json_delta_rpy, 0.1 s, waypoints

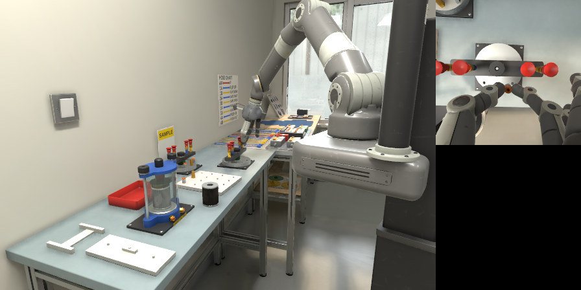R 657 -298 980, 27 8 -96, 34 -94 2, 10, tips 0 -18 176, 30 111 167, 0 15 178, -30 116 165. Base. Camera -173 772 1257, 67 -71 -22, -73 -69 -3

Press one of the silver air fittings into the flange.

{"arm": {"position": {"x": -1.0, "y": -9.3, "z": -23.8}, "rotation": {"roll": -0.1, "pitch": 0.0, "yaw": -2.2}, "grip": 0.00, "thumb": {"thumb_x": 0.0, "thumb_y": 3.0, "thumb_z": -1.0}, "index": {"index_x": 0.0, "index_y": 0.4, "index_z": -0.3}, "middle": {"middle_x": 0.0, "middle_y": -4.6, "middle_z": -1.7}, "ring": {"ring_x": 0.0, "ring_y": 1.0, "ring_z": -0.6}}}
